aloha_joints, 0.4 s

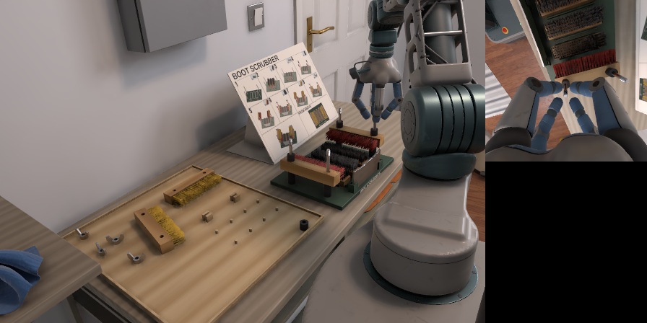R joints 79 -24 31 88 -1 61 8, 339 -522 148, 1 0 -100, 45 -89 0, 26, tips 0 -23 158, 22 0 158, 0 22 157, -22 0 158. Torso joints 579. Base. Camera -45 499 584, 58 -67 -47, -78 -62 -8
[1.386, -0.413, 0.543, 1.529, -0.019, 1.063, 0.148, 0.16, 0.000, -0.023, 0.158, 0.022, 0.000, 0.158, 0.000, 0.022, 0.157, -0.022, 0.000, 0.158, 0.579, 0.000, 0.000, 0.000]

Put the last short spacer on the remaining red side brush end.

[1.387, -0.414, 0.531, 1.515, -0.021, 1.093, 0.151, 0.16, 0.000, -0.022, 0.157, 0.022, 0.000, 0.158, 0.000, 0.022, 0.157, -0.022, 0.000, 0.158, 0.578, 0.000, 0.000, 0.000]
